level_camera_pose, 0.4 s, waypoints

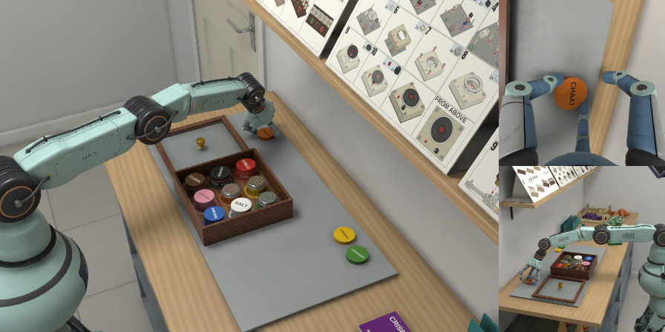R 3 1155 1646, 20 86 46, 96 -26 8, 64, tips 0 -39 145, 37 21 146, -30 21 149. Base. Camera 2052, -3 62 78, 100 5 0
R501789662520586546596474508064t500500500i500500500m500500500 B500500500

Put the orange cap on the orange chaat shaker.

R501787662520586547596474508049t500503497m506492498 B499499500
